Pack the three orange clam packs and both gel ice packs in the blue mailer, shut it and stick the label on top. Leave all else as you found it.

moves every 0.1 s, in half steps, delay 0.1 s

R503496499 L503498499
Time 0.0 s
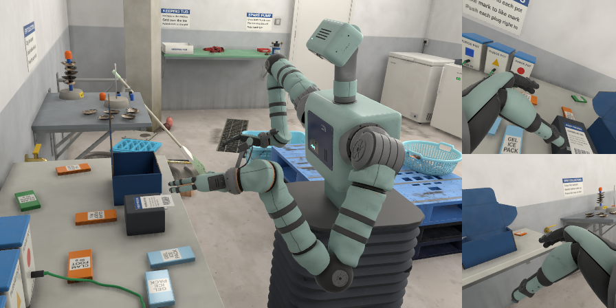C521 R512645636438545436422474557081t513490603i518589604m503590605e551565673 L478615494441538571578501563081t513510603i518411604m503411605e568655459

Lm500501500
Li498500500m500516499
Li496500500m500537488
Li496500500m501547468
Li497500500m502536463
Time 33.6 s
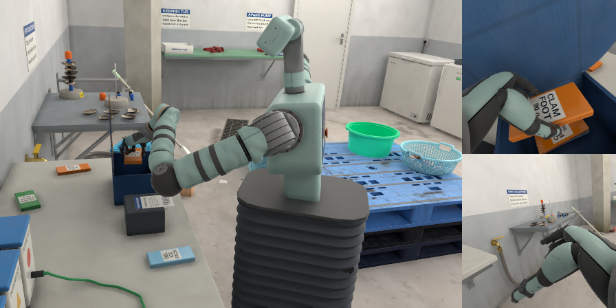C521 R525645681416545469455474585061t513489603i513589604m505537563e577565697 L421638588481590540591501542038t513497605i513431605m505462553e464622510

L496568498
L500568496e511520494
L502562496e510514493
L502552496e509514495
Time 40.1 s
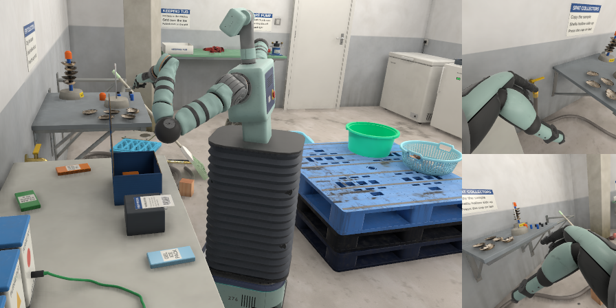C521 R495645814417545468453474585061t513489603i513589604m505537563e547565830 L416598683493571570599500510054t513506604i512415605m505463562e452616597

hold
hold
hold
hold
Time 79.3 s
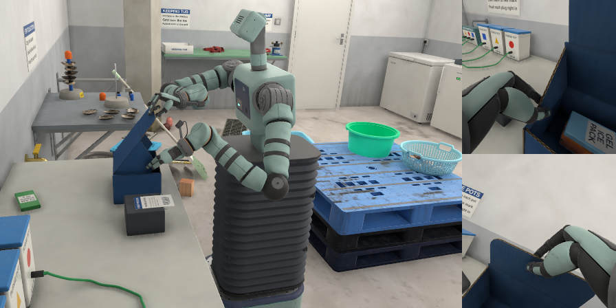C521 R439600593453562437431430483000t513531605i514546606m505537562e443603690 L441638569428564527536501593000t513469604i514453607m505462553e543645557

R505500502t501504499i501495499
R507500503t501508497i502491497m500500498
R506500505499500502500t501512495i502486494m500500497
hold
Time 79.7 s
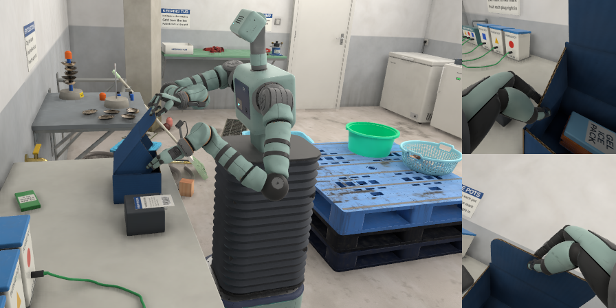C521 R440601593453562437431430483000t513532605i514543606m505537561e443604690 L441638569428564527536501593000t512469604i514453606m505462553e543645557

Rt501514495i502489496m500500497
R501498503t501514495i502490496
Rm500500497
Lt501489497i502517493
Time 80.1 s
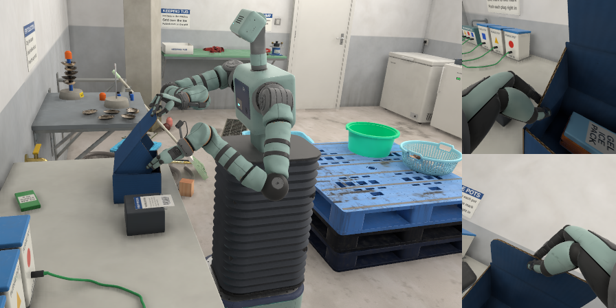C521 R440601593452561437431429483000t513532605i514542605m505537558e443604690 L441638569428564527536501593000t512469605i514453606m505462553e543645557

L501498503500504496500t500496499i500506498
Rm500500498 Lt500501500i500499500
L502496501501502498500t500501500i500499500
L502496501502500501500t500502500i500499500
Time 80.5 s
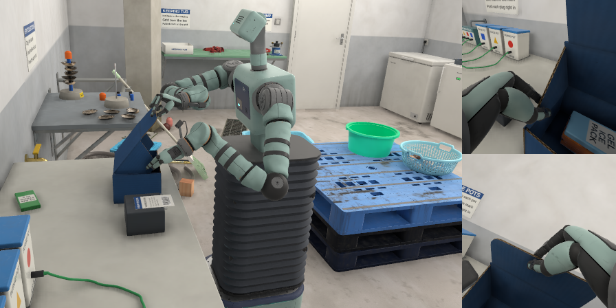C521 R440601593452561437431429483000t513533605i514543606m506537555e443604690 L441638569429565528537500593001t512471605i514451607m505462553e543645557

Ri502488495m500500498 Lt500502500i500498500
L504494502499502497500t500505499i499494499m500500501
L504494502500502500500t500511499i499488498m500500503
L504492502501500503500t500515499i499485498m500501506
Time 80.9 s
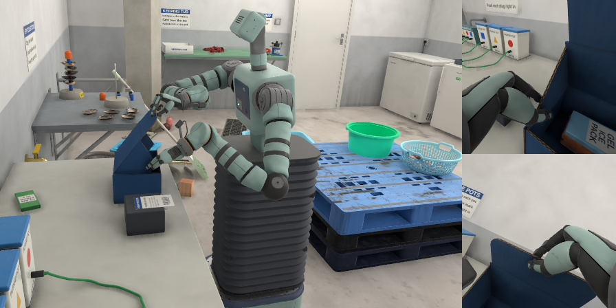C521 R440601593452561437431429483000t514533605i517543606m506537553e443604690 L441638569430566528537500593007t512474605i514448606m505462553e543645557

L514484498t500517500i499484499m500502505
L525470494t500518500i499484500m500501506
L529454484503504497500t500518500i500483500
L527444479507508490500t500518499i500485500e500456456
